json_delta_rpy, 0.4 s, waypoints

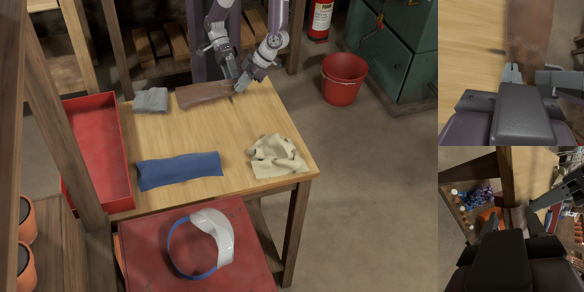R 390 -57 798, 81 10 -57, 57 9 82, 59. L 474 -57 820, -3 -58 -81, -100 1 3, 2. Base. Camera 1671 -406 1874, -66 15 -74, 25 97 -3

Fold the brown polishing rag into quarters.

{"right": {"position": {"x": 17.4, "y": -0.3, "z": 3.8}, "rotation": {"roll": 0.4, "pitch": 0.3, "yaw": 0.0}, "grip": 0.55}, "left": {"position": {"x": -1.7, "y": -0.1, "z": -2.9}, "rotation": {"roll": 0.2, "pitch": 0.3, "yaw": -0.1}, "grip": 0.00}}
